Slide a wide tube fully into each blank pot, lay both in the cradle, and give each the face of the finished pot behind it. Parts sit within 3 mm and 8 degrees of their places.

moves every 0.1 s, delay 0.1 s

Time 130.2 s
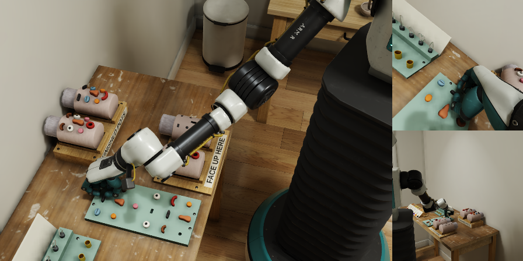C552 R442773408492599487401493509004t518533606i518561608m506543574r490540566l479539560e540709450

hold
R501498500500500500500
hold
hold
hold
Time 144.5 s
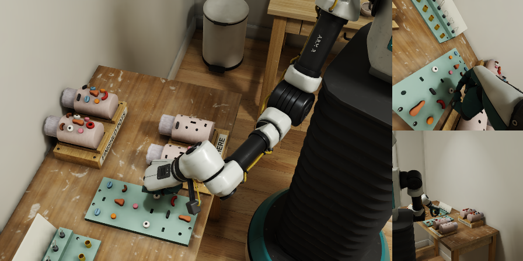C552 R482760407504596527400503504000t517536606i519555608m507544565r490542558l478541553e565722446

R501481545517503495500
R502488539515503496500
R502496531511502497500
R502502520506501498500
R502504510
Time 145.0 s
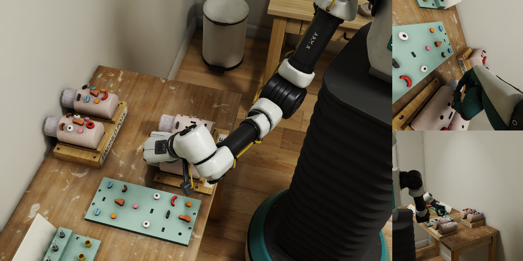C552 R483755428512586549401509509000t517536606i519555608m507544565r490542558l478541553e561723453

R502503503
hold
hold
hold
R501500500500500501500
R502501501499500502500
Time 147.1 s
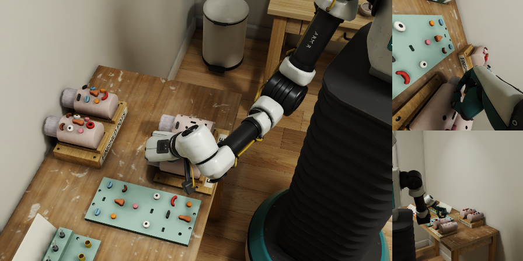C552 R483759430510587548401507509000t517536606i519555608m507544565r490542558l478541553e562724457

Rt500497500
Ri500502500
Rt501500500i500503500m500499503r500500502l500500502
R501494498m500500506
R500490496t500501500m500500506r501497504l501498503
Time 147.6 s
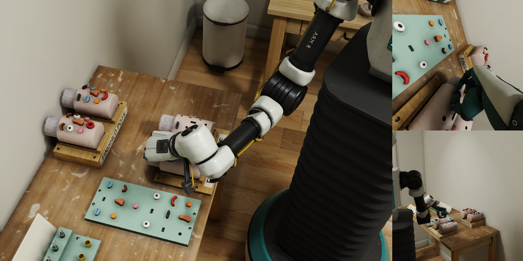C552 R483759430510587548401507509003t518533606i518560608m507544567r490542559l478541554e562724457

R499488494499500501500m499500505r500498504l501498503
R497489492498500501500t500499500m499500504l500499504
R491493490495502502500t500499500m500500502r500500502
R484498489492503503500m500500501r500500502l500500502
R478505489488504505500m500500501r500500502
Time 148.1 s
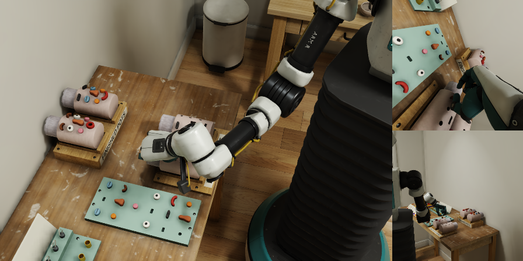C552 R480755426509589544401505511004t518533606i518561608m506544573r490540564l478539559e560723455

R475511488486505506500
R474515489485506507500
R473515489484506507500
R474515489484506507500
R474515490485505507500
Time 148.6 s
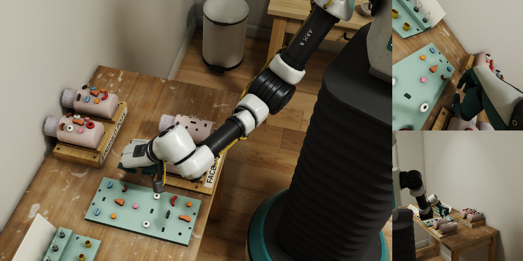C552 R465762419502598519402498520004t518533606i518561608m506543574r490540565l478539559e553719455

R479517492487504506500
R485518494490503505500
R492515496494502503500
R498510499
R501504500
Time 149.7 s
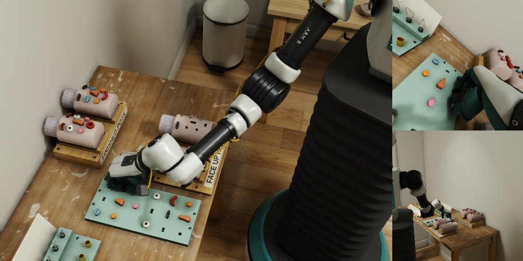C552 R456774415495600501404495526004t518533606i518561608m506543574r490540565l478539559e549717453

R502503500
hold
hold
R501499500t500505500i500495500
hold
Ri500495500
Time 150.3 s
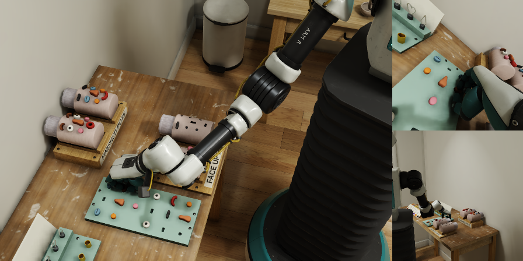C552 R456776415495600501403495526002t517534606i518560608m506543574r490540565l478539559e549717453

Rt500497500
Rt500499499i500498499m500500499
Rt501501498i501497498m500500497r500500497l501501498
Rm500500497
Rt500503499i500497499m500500497r500500497l501500497
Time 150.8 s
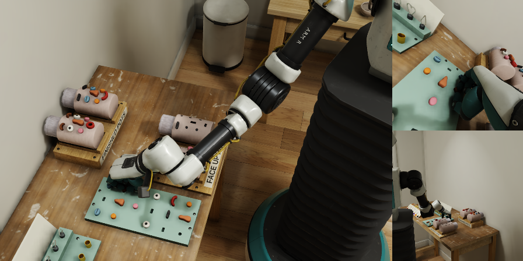C552 R456776415495600501403495526000t518536605i519556607m506543573r490540565l479539559e549716453

Rm500500497r500500497l500500498
R502494500m500500497l500500498
R502491500t500503499m500500497r500500497l500500498
R501487501500499500500i501497498m500500497r500501498l500501498
R502485501500498500500m500500497r500501498l500501498
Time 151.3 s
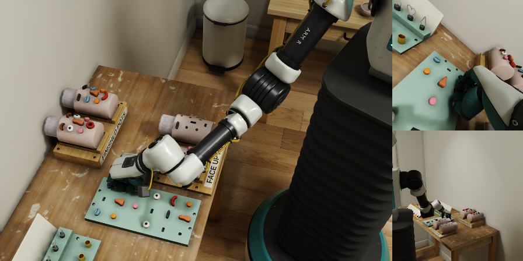C552 R456775415495600501404495526000t517536605i519555608m506544568r490540560l479540555e549717453

R503483502501494498500m500501498l500501498
R504483503502490496500i500497499r500501499
R505485504502486495500
R507488505503483494500
R507488506503482493500
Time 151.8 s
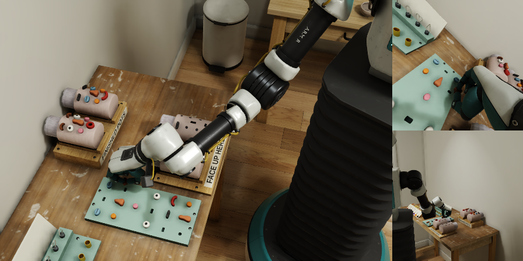C552 R458768416500600503401499512000t517536605i519555608m506544565r490541558l478541552e549718458

R507489505503482492500
R506489505503482492500
R507489505503482493500
R507489505502482493500
R507489505502482493500
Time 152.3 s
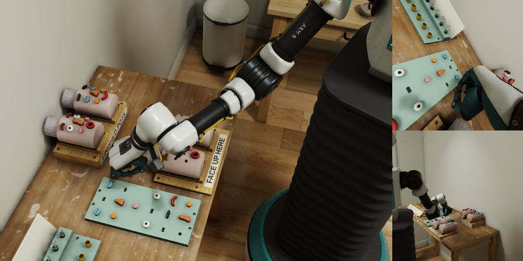C552 R461763419511599510403513480000t517536605i519555608m506545565r490541558l478541552e546717466

R507489505503482493500
R508489505503482493500
R508489504503482492500
R507489504503482492500
R507489504503482493500
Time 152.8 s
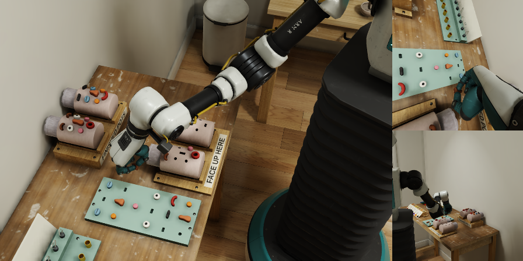C552 R465758422519596520417526450000t517536605i519555608m506545565r490541558l478541552e541715470

R507489505503482493500
R508489505503482493500
R507489505503482493500
R508489504502482493500
R508489504502483492500
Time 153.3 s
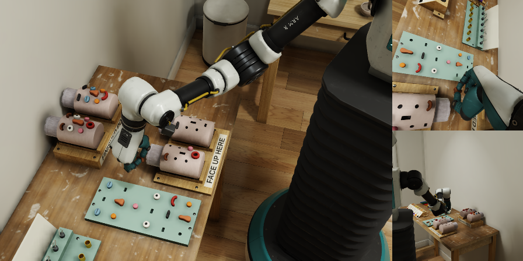C552 R468753425522592533442539428000t517536605i519555608m506545565r490541558l478541552e536711471

R508489505503482493500
R508490505502482494500
R509493505499482496500
R508495505495483498500t502503500r500501499
R508497506493483500500
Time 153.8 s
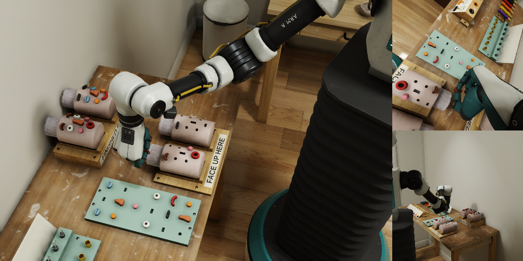C552 R472749428520589542473546415000t517536605i519555608m506545565r490541558l478541552e533707470

R508498506492483501500
R508499506491483502500
R508499506490483502500
R508499506490483501500
R508499506491483501500
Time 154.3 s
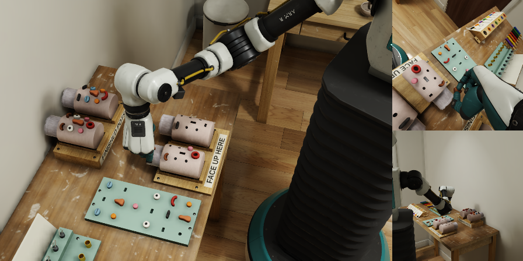C552 R475749430505595532501532405000t518537606i519555608m506545565r490542557l478541552e533707483

R507500506491483502500
R507500506491483502500
R508499506490483501500
R508499506490483501500
R507500506491483501500
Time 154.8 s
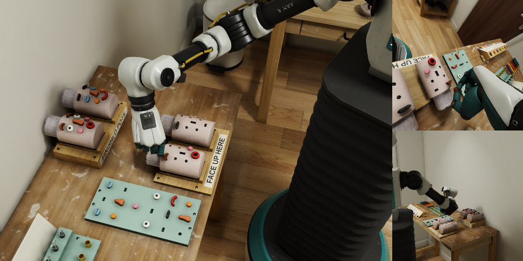C552 R478749433495599516531516406000t518537606i519555608m506545565r490542557l478541552e532703496

R507500506491483501500
R507500506491483502500
R506500506491483502500
R506500506491483501500
R506499506490482501500t500502499i501496498
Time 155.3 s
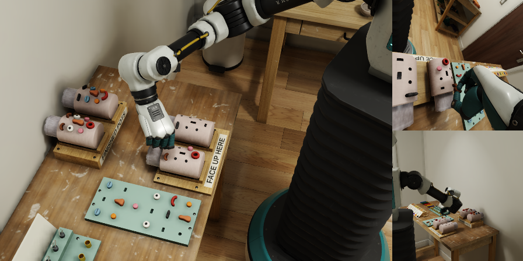C552 R481750435490599497558503419000t518537606i519555608m506545565r490542557l478541552e531698504

R507500506491482501500
R506500506491483502500
R506500506491483502500
R506500506491483501500
R506501506491483501500
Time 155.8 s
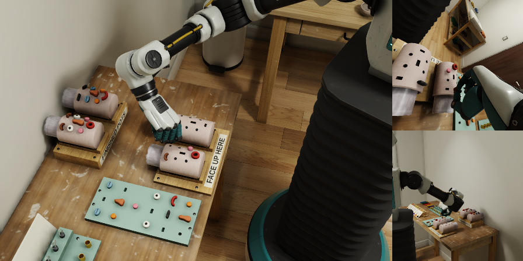C552 R483751438491597476581493442000t518536606i519555608m506545565r490542557l478541552e530695507

R506501505491483502500
R506500505491482502500
R506500505491483501500
R505504502493486501500
R503508499495489501500
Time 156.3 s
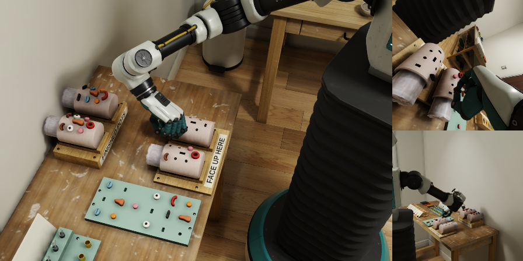C552 R486752440499591459595488471000t518536606i519555608m506545565r490542557l478541552e529696504

R501509496497494501500
R500507495
R501504497
hold
hold
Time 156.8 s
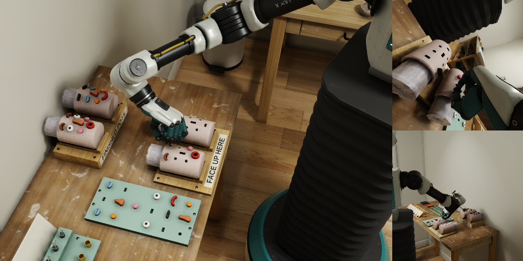C552 R487756439502589454597488481000t518536606i519555608m506545565r490542557l478541552e529699498

R501498500
hold
R501499499500500499500
R502500498501500498500
R502501498501500498500
R502502498
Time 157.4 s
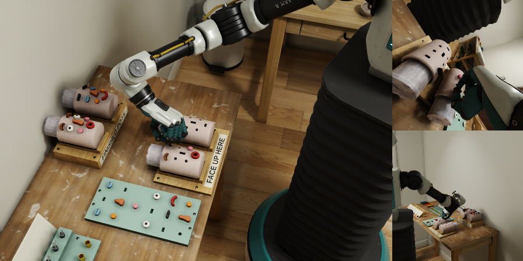C552 R487756439503589454597487481000t518536606i519555608m506545565r490542557l478541552e529700497

R501501498500500499500
R501500498
hold
hold
hold
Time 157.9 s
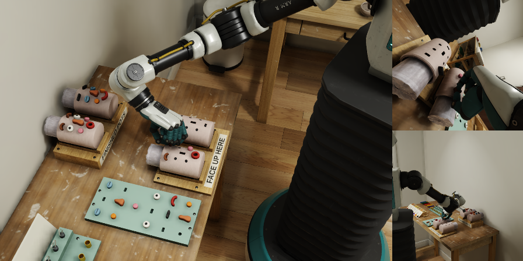C552 R487758438505589455597485481000t518536606i519555608m506545565r490542557l478541552e529701494

R501500500
R501501499
R501500499
R500499500i500497498
Rt500501500i500499499
Rt500499500i500501500
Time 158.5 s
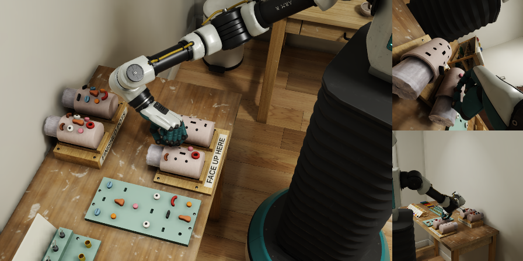C552 R487758438505589455597485481000t518537606i519555608m506545565r490542557l478541552e529701494

Rt500496501i500503500
Ri500503500
hold
Rt500497501
R502495501
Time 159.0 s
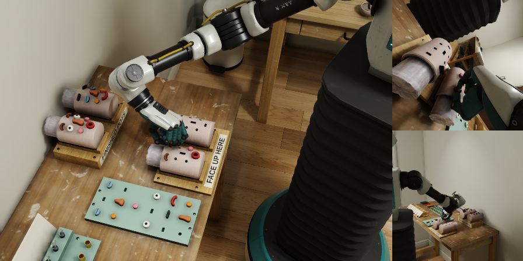C552 R486758438505589455597485481002t518535605i519558608m506545565r490542557l478541552e529701493

R503491503t500497501
R503487505501501500500t500500501i500502500m500499502r500500502l500500502
R504486503501502500500t500498500i499505500m500499505
R506484496503506499500t500498500m500500506r500498506l501497503
R509485487505510497500m500500506l501498503
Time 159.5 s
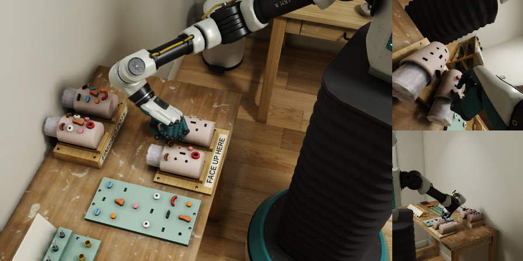C552 R487754439504590456597485480005t518532607i518561608m506544567r490542559l478541554e529699498

R510487477507514496500m500500504r499500503l501499503
R510490472508516496500t500499500r500500502l500500502
R510491469509517496500m500500501r500500502l500500502
R510494469509517496500m500500501l500500502
R509500469508517496500r500500502
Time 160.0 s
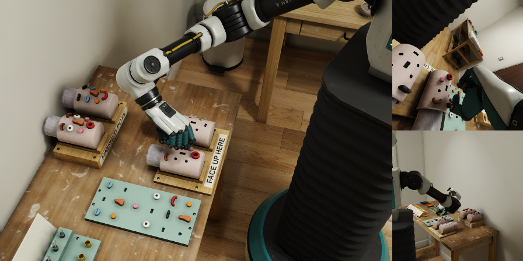C552 R491749428501595467587484454009t518530606i518564608m506543573r490541564l479539558e531700500

R510509469508517496500
R510519470508517496500
R509525469509517496500
R509527470509517496500
R509528471508516497500
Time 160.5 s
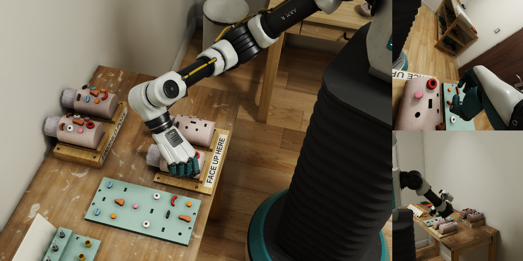C552 R495754415500598481570486430009t518530606i518564608m506543574r490541566l479539559e537711487

R508529475507514498500
R507528480506511498500
R504521488504507499500
R502514496
R501506500
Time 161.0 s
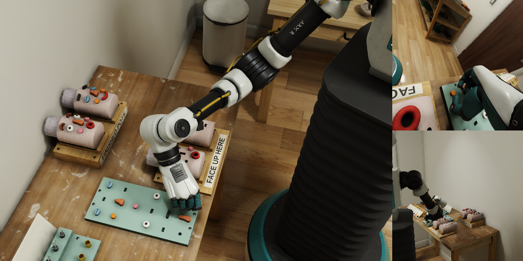C552 R499770402504600494550493414009t518530606i518564608m506543574r490541566l479539559e545718472

R502501500
hold
hold
R501502500
R501507500
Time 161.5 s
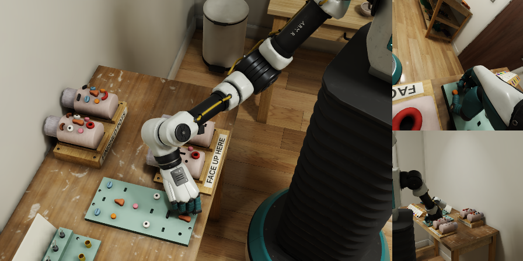C552 R499773401503600494549493413009t518530606i518564608m506543574r490541566l479539559e546718471

R501506500
R501503499
hold
hold
Rt500505500i501494499
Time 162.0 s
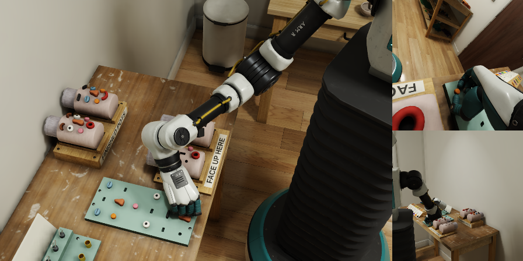C552 R499776401503600494549493413009t518530606i518564608m506543574r490541566l479539559e546718470

hold
Ri501495500
Rt500499500i499500500
Rt500500499i500498498m500500499r500500499
Rt500501499i500497498m500500497r500500497l501500497
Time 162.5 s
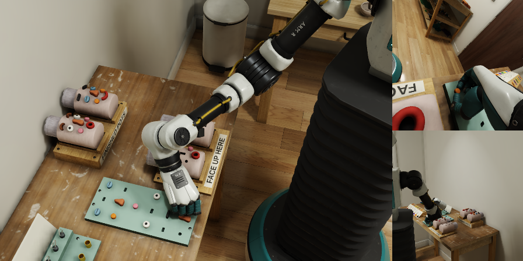C552 R499776401503600494549493413003t518533606i518559608m506543574r490541566l479539559e546718470

hold
Rt500503499i500497499m500500497r500500497
Ri500496499m500500497r500500497l500500498
R501495500m500500497l500500498
R501491500t500501500i500497499m500500497r500500497l500501498
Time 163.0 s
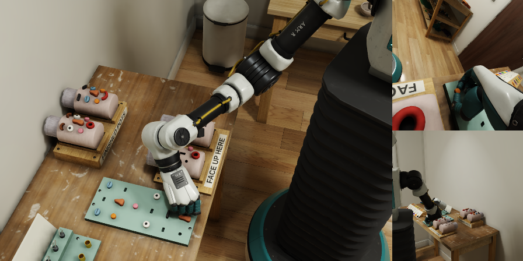C552 R499776401503600494549493413002t518534606i518558607m507544569r490540562l479539555e546718470

R501487501i500498499r500501498
R502484503
R502476510503500499500
R503468518506500498500m500500501r499500501l500500501
R503461526508501497500
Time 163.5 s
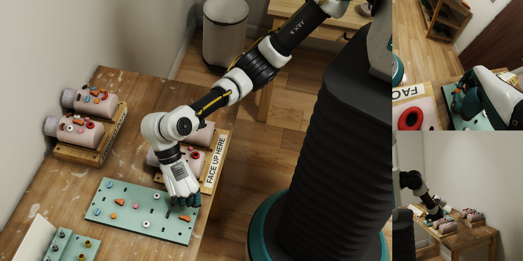C552 R499767404504600497549495413002t518534606i518559608m507544567r490541560l479540554e545718473

R504460532510501497500
R504463537512500496500
R504469540514500495500i500497499
R504478543515500495500t500503499i501496499m500501499r500501499l500501499
R505486546515500495500i501495498r500501498
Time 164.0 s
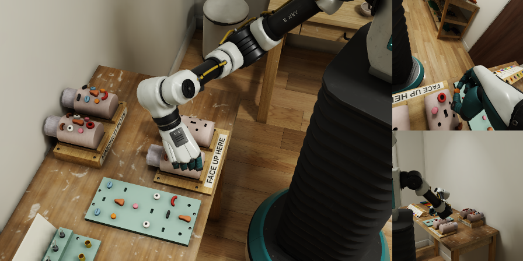C552 R501749424510598517548510413002t518534606i518558608m507544568r490541561l478540555e538712488

R505499547515500495500t500504498m500501498r500501498l500501498
R505509546515501496500m500500498
R505516539513501497500r500500499
R505518531509500497500t500502499i500497499m500499500l501500500
R503515519505500498500m500500502r500500501l501499501
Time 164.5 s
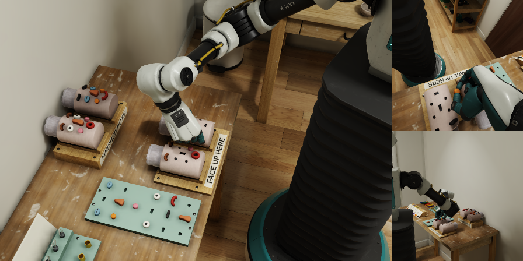C552 R503752447517590541549528417002t517534606i518558608m507544565r490542558l478541553e536705502

R502510510m500500502
R502505503l500499501
hold
hold
hold
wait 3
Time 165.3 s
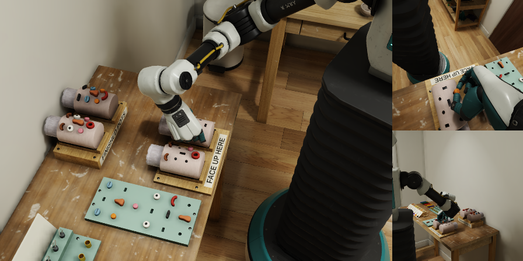C552 R504756452518588543549530418002t518534606i518558608m507544567r490542559l478540554e537705504

R501499498
hold
hold
R500498500
hold
R501500501
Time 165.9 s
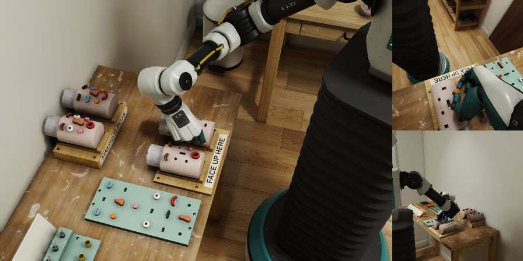C552 R504757451518588543549530418002t518534606i518558608m507544567r490542559l478540554e538705504

R501502502
R501503502
R502503502
R502501501
hold
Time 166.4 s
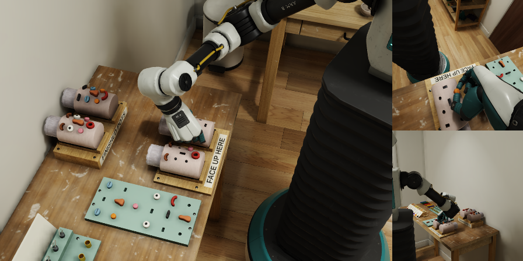C552 R504758452518588543549530418002t518534606i518558608m507544567r490542559l478540554e538706504

hold
hold
R501499500
R501500500t500501500m500500501r500500501
Ri500499500r500500501
Rt500499500i500501500m500500499r500500499
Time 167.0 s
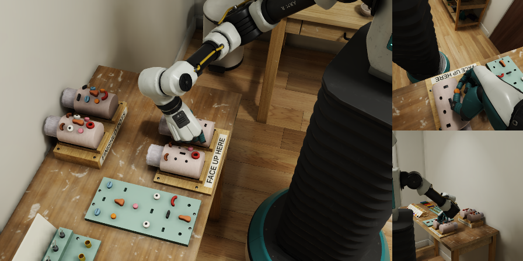C552 R504758453518588543549530418002t518533606i518558608m507544567r490542560l478540554e538706505

Rt500497500i500503500m500500499r500500499
Rt500496499i500504499
hold
Rt500499500i499503500m500500503r500500502l500500502
Rt500501500m500500505r500499505l501499504
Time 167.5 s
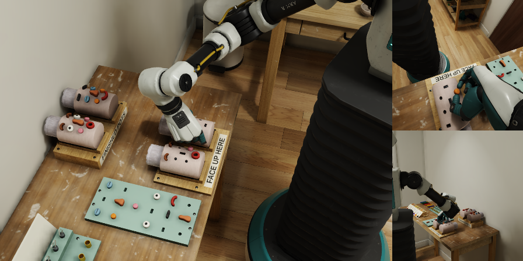C552 R504759453518588543549530418009t517529606i518562608m507544567r490542559l478540554e538706504

Ri500501500m500500506
R500495498t500501500r500499503
R500490495r500500502l500500502
R498486492m500500501r500500502
R495485489499501501500t500499501
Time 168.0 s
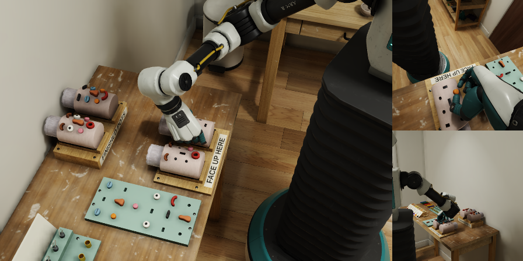C552 R504757452518588543549530418008t518530606i518564608m507544573r490541565l479539558e538705504

R489482481497506503500t500499500
R481479473495510505500
R475480468493513506500
R473483466491515507500
R472490466490516508500
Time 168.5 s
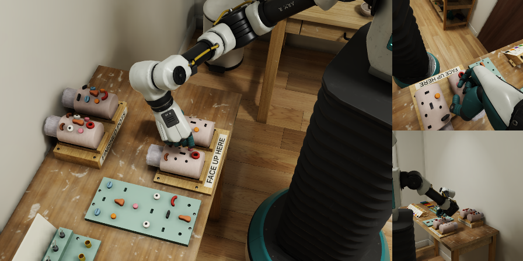C552 R496748441518592535537526411009t518530606i518564608m507544574r490541566l478539559e534704498

R472497466490516508500
R473504465491516508500
R473509465491516508500
R473516466491516508500
R473522467491516508500
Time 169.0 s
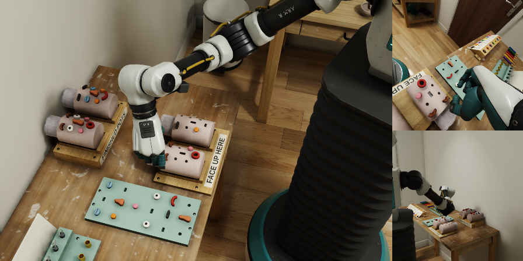C552 R481748422512598514506513401009t518530606i518564608m507544574r490541566l478539559e533707487

R474529467491516508500
R475534468491515508500
R479536472492513507500
R483535477494510506500
R491527487496506504500
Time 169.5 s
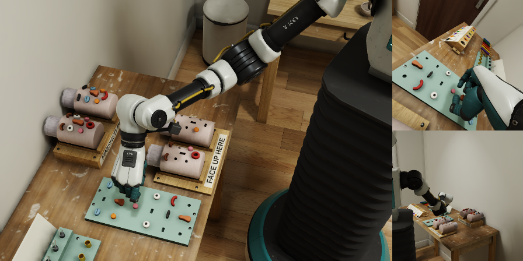C552 R466764404502600497479497402009t518530606i518564608m507544574r490541566l478539559e536711470

R497518495498503503500
R501508500
hold
hold
hold
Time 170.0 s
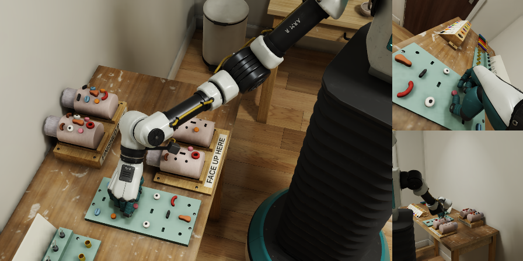C552 R463773401498600493473493404009t518530606i518564608m507544574r490541566l478539559e537711465

hold
R501498500
R501500500
R501505501
R502507501
R501504500
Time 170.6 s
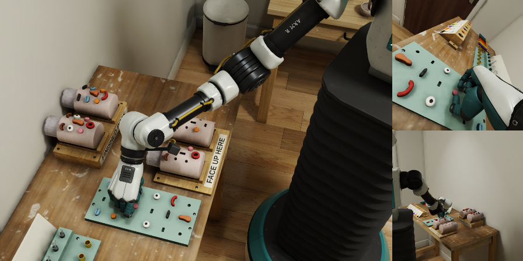C552 R463774401498600493473493404009t518530606i518564608m507544574r490541566l478539559e537711464

R501501500
hold
hold
Rt500505501i500495500
Rt500504501
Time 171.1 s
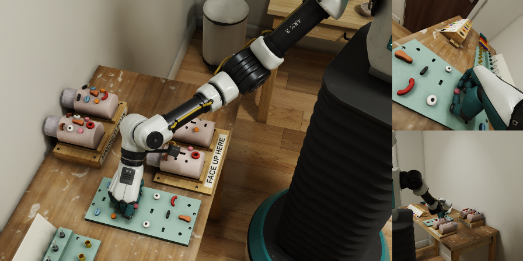C552 R463776401498600493473493404009t517530606i518564608m507544574r490541566l478539559e537710463

Ri500495500
Rt500502500i501495500
Rt500499500i500498499
Rt501501498i501497497m500500498r500500497l501501498
Rm500500497
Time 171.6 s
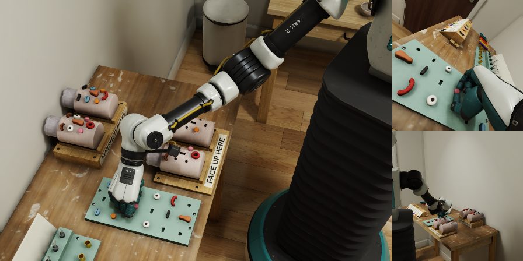C552 R463776401498600493473493404003t517533606i518558608m507544574r490541566l479539559e537710463

Rt501504499i501496499m500500497r500500497l501500497
R502496500t500503500m500500497r500500497l500500498
R502492500m500500497l500500498
R502489501t500503499i500496498m500500497r500500497l500500498
R502487501501500500500
